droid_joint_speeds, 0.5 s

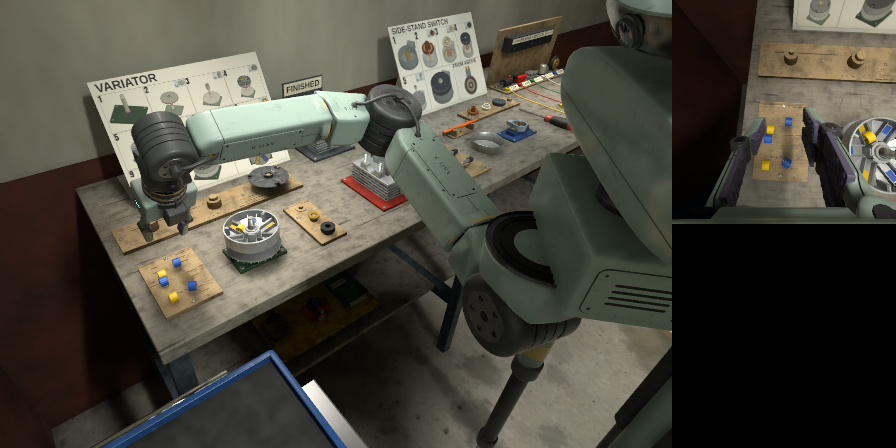R joints 59 108 -82 102 -101 91 83, 806 -123 967, 39 -32 -86, -64 -77 0, 45. Torso joints 607. Base. Camera 405 413 1449, 13 -78 -62, -98 -18 2

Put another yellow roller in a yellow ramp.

[-0.23, -0.08, -0.20, -0.12, -0.12, 0.07, 0.39, 0.61, 0.000, 0.000, 0.000, 0.000]
